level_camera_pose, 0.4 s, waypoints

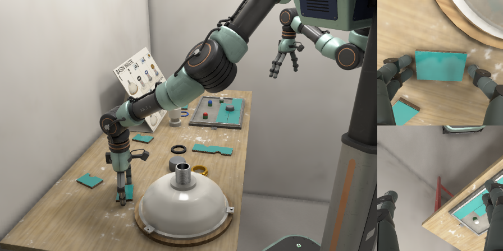R 422 439 1464, 0 100 0, -82 0 -58, 126, tips 0 -75 146, 12 74 147, -12 74 147. L -204 627 854, 0 100 0, 10 1 -100, 85, tips 0 51 146, 12 -50 147, -12 -51 147. Base. Camera 643, 0 43 90, 100 1 0
R606610616500600500418500442126t500500500i500500500m500500500 L449657463500600500510501400085t500500500i500500500m500500500 B500500500

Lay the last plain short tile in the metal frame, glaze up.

R605610616500600500418500442126 L449657463500600500510500400074t500495500i500506500m500506500
